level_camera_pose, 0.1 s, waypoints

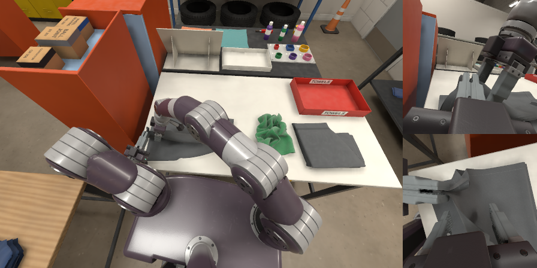R -209 698 407, -31 95 5, 10 -2 99, 67. L -262 666 379, 34 -25 91, 94 1 -35, 4. Base. Head 12 60. Camera 810, 0 87 50, 100 0 0
R448675352469595505510498599067 L434666345534475591594501465004 B500500500 E500500

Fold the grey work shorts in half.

R448675352469595506510497599067 L434666345533474591594502466002 E499500
